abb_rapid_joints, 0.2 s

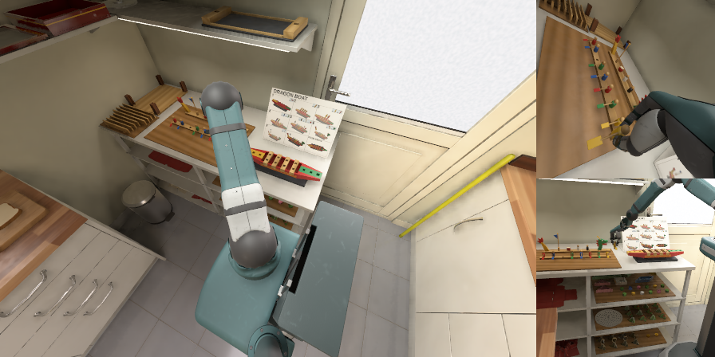R joints 50 51 87 6 1, 503 -496 953, 0 1 -100, 64 -77 -1, 6, tips 15 32 124, 15 61 126, 7 45 64. Torso joints 730. Base. Head -65 55. Camera -29 107 1671, 24 -52 -82, -91 -42 0
MoveAbsJ [49.6,50.7,87.1,5.6,0.5], vmax, fine, tool0;
g_MoveTo 5.9;
Set_thumb [14.9,31.9,124.0];
Set_index [15.4,61.0,125.5];
Set_middle [6.8,44.6,63.8];
Set_torso [729.6];
Set_base [0.0,0.0,0.0];
Set_head [-65.0,55.1];

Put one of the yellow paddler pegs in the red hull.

g_MoveTo 0.0;
Set_thumb [16.0,38.0,122.5];
Set_index [16.4,54.3,123.6];
Set_middle [6.8,44.6,63.7];
Set_base [-63.0,0.0,0.0];
